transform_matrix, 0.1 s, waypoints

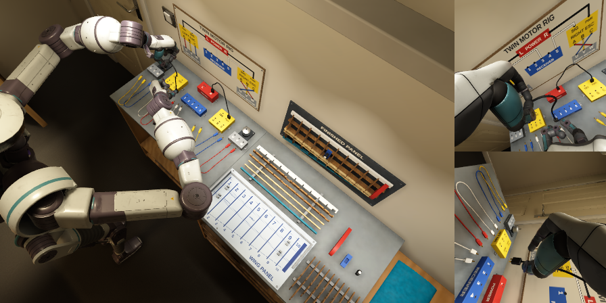R 748 39 189, 74 10 -66, -1 99 14, 14, tips 21 34 154, 23 82 155, 9 54 93. L 782 46 349, 0 0 -100, -100 0 0, 0, tips 24 -49 134, 28 -67 135, 9 -56 79. Base. Camera 286 -821 1421, 30 31 -90, 70 -71 -1
right matrix: -0.671 -0.015 0.742 0.748 0.092 0.990 0.103 0.039 -0.736 0.137 -0.663 0.189; gripper: 0.014; thumb: 0.021 0.034 0.154; index: 0.023 0.082 0.155; middle: 0.009 0.054 0.093
left matrix: 0.001 -1.000 -0.004 0.782 -1.000 -0.001 -0.003 0.046 0.003 0.004 -1.000 0.349; gripper: 0.000; thumb: 0.024 -0.049 0.134; index: 0.028 -0.067 0.135; middle: 0.009 -0.056 0.079
base: 0.000 0.000 0.000

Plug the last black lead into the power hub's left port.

right matrix: -0.643 0.066 0.763 0.753 0.221 0.970 0.102 0.040 -0.734 0.234 -0.638 0.174; thumb: 0.021 0.033 0.153
left matrix: -0.006 -1.000 -0.005 0.782 -1.000 0.006 -0.001 0.047 0.001 0.005 -1.000 0.349; gripper: 0.001; thumb: 0.026 -0.063 0.126; index: 0.030 -0.054 0.129
